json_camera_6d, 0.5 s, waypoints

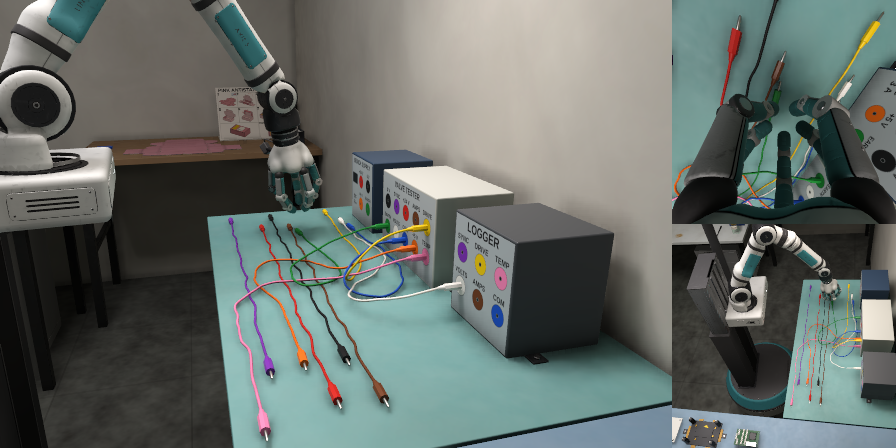R -87 -49 1242, 15 88 45, 96 -1 -29, 31, tips 0 -23 146, 23 -7 146, 14 19 146, -14 19 147, -22 -8 147. Base. Camera 393, -1 -96 -29
{"arm": {"position": [-0.087, -0.049, 1.242], "rotation": [0.247, -0.477, 0.844, 0.958, -0.012, -0.286], "gripper": 0.031, "thumb": [0.000, -0.023, 0.146], "index": [0.023, -0.007, 0.146], "middle": [0.014, 0.019, 0.146], "ring": [-0.014, 0.019, 0.147], "little": [-0.022, -0.008, 0.147]}, "base": [0.000, 0.000, 0.000]}

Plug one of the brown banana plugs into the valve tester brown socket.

{"arm": {"position": [-0.104, -0.046, 1.257], "rotation": [0.077, -0.388, 0.919, 0.997, 0.044, -0.065], "gripper": 0.031, "thumb": [0.000, -0.023, 0.146], "index": [0.022, -0.007, 0.147], "middle": [0.014, 0.018, 0.147], "ring": [-0.014, 0.020, 0.147], "little": [-0.022, -0.008, 0.147]}, "base": [0.000, 0.000, 0.000]}
